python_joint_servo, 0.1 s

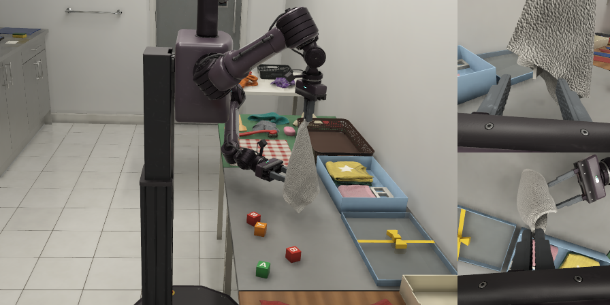R joints 131 27 -111 116 -73 32 152, 401 -79 1168, 0 0 -100, -43 90 0, 3. L joints 26 40 -107 101 55 5 36, 371 -21 922, 71 -70 -3, -70 -71 0, 56. Torso joints 827. Base. Camera 14 -1778 1705, 7 93 -37, 100 -6 4
right.servo_j([2.290, 0.475, -1.941, 2.030, -1.272, 0.555, 2.648])
right.gripper.move(0.003)
left.servo_j([0.461, 0.698, -1.868, 1.757, 0.964, 0.084, 0.629])
left.gripper.move(0.056)
torso.move(0.827)
base.move(0.000, 0.000, 0.000)

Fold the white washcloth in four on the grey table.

right.gripper.move(0.006)
left.servo_j([0.466, 0.679, -1.856, 1.741, 0.950, 0.073, 0.636])
left.gripper.move(0.044)
